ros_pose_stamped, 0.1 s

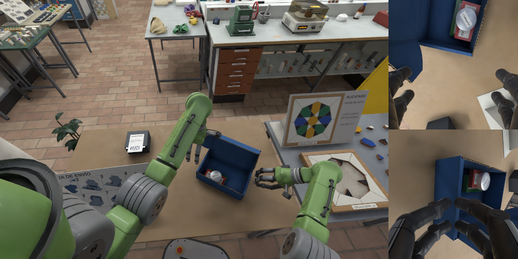R 454 -201 102, 4 69 -72, 10 72 69, 3, tips 18 -9 147, 18 9 146, -18 9 146, -18 -10 146. L 493 92 212, 0 0 -100, -100 7 0, 116, tips 19 66 146, 18 -66 147, -18 -66 147, -18 66 147. Base. Camera 107 15 839, 60 14 -79, 22 -97 0
right_pose: {position: {x: 0.4541, y: -0.2007, z: 0.1017}, orientation: {x: -0.051, y: -0.927, z: -0.371, w: 0.001}}
right_gripper: {position: 0.0026}
right_thumb: {thumb_x: 0.0183, thumb_y: -0.0094, thumb_z: 0.1468}
right_index: {index_x: 0.0184, index_y: 0.0092, index_z: 0.1463}
right_middle: {middle_x: -0.0184, middle_y: 0.0091, middle_z: 0.1463}
right_ring: {ring_x: -0.0184, ring_y: -0.0095, ring_z: 0.1464}
left_pose: {position: {x: 0.4927, y: 0.0922, z: 0.2116}, orientation: {x: -0.680, y: 0.733, z: 0.001, w: 0.003}}
left_gripper: {position: 0.1158}
left_thumb: {thumb_x: 0.0189, thumb_y: 0.0660, thumb_z: 0.1462}
left_index: {index_x: 0.0184, index_y: -0.0658, index_z: 0.1469}
left_middle: {middle_x: -0.0184, middle_y: -0.0659, middle_z: 0.1465}
left_ring: {ring_x: -0.0184, ring_y: 0.0659, ring_z: 0.1468}
base: {forward: 0.0000, left: 0.0000, turn_left: 0.000}

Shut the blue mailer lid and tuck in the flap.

right_pose: {position: {x: 0.4515, y: -0.1915, z: 0.1004}, orientation: {x: -0.105, y: -0.934, z: -0.341, w: 0.029}}
right_gripper: {position: 0.0030}
right_thumb: {thumb_x: 0.0183, thumb_y: -0.0098, thumb_z: 0.1465}
right_index: {index_x: 0.0184, index_y: 0.0091, index_z: 0.1461}
right_middle: {middle_x: -0.0184, middle_y: 0.0098, middle_z: 0.1461}
right_ring: {ring_x: -0.0184, ring_y: -0.0096, ring_z: 0.1461}
left_pose: {position: {x: 0.4926, y: 0.0973, z: 0.2289}, orientation: {x: -0.680, y: 0.733, z: 0.001, w: 0.002}}
left_gripper: {position: 0.1166}
left_thumb: {thumb_x: 0.0189, thumb_y: 0.0660, thumb_z: 0.1463}
left_index: {index_x: 0.0184, index_y: -0.0661, index_z: 0.1464}
left_middle: {middle_x: -0.0184, middle_y: -0.0660, middle_z: 0.1463}
left_ring: {ring_x: -0.0184, ring_y: 0.0653, ring_z: 0.1467}
base: {forward: 0.0001, left: 0.0001, turn_left: 0.000}
